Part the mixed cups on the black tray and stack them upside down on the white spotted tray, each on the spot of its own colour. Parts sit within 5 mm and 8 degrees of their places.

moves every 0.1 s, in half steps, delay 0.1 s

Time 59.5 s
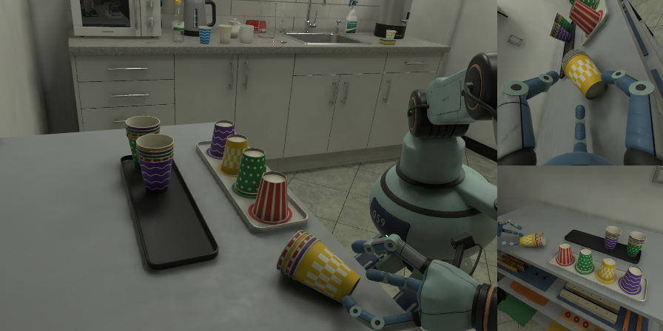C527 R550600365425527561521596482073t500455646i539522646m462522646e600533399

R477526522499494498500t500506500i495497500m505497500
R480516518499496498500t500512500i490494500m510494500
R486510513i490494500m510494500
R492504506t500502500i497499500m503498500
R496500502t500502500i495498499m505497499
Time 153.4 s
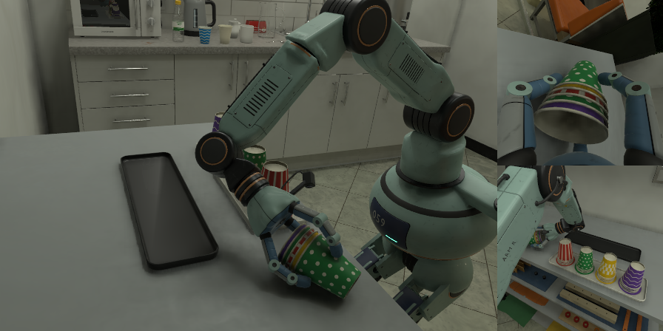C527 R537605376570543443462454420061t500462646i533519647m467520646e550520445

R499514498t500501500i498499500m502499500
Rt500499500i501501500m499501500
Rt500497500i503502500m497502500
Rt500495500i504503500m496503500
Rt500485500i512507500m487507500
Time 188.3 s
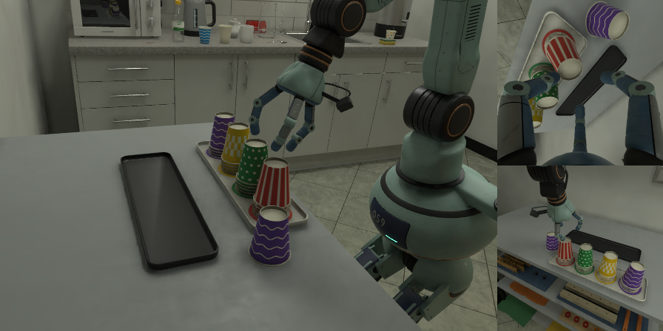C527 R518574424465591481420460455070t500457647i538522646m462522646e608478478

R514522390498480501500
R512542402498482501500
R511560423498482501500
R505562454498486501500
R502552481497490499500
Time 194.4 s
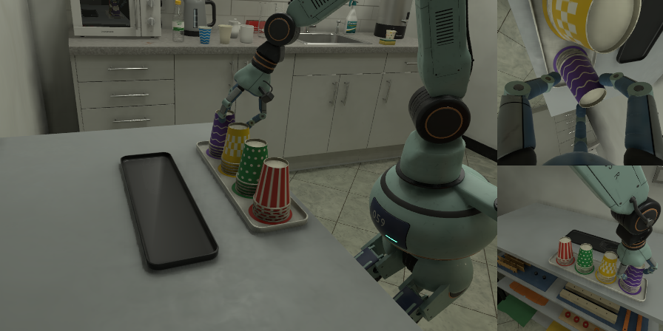C527 R495589496459591504410458510065t500458646i534522646m466521646e591481478

hold
R500482500t500492500i507504500m492504500
R502460499t500480500i517510500m482510500
R506434499t500468500i527515500m473516500
R515420500t500470501i529516500m472516500
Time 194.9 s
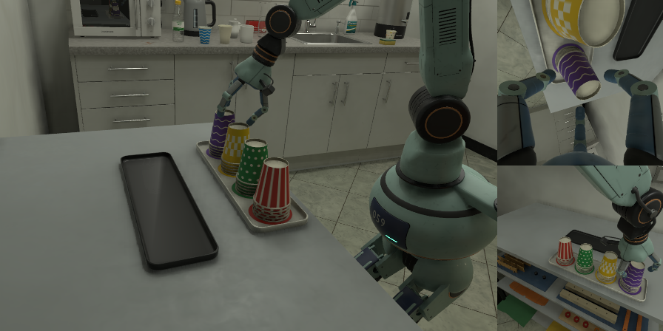C527 R495583496459591504410458510092t500445647i546527647m454527647e594481477

R545432497i520511499m480511499
R575456492t500492500
R593472491t500495499
R599482490
R593490491t500498499
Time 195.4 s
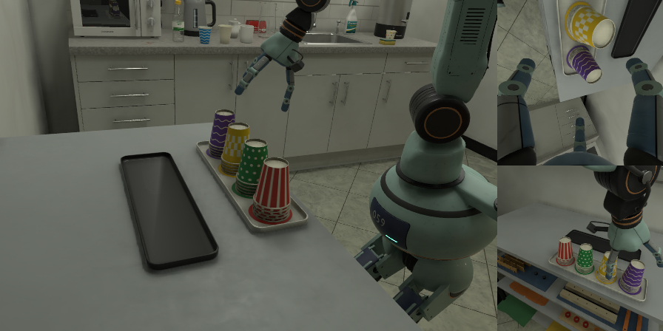C527 R512569494458591504410458510142t500418647i571541647m429541646e614478473

R584492492
R564494495t500501500
R542494496
R519498498
R506500499
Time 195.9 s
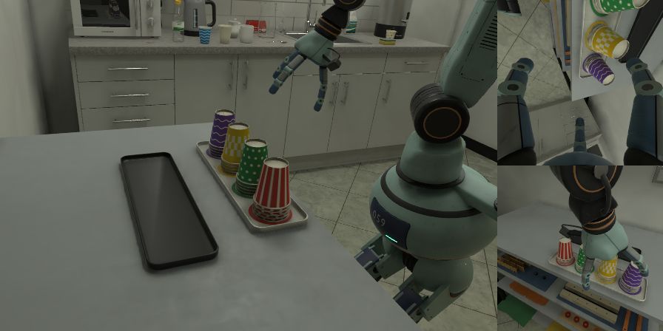C527 R529566492458591504410458510142t500418647i571541647m429541646e635479469

hold
hold
hold
hold
hold
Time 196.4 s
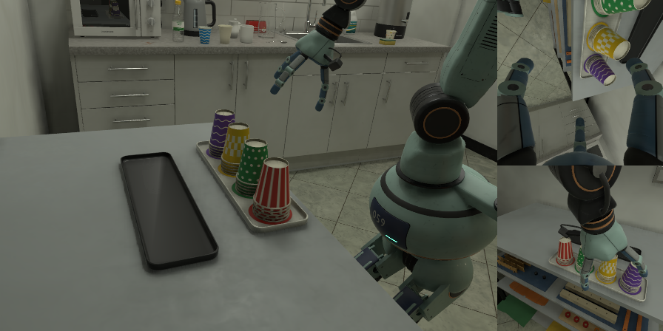C527 R530566492459591504410458510142t500418647i571541647m429541646e636479468

hold
hold
hold
hold
hold
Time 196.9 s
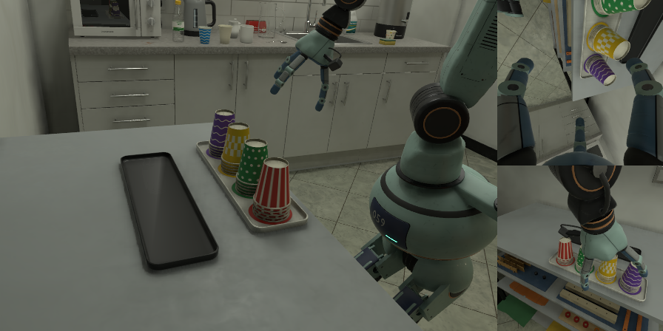C527 R530566492459591504410458510142t500418647i571541647m429541646e636479468

done
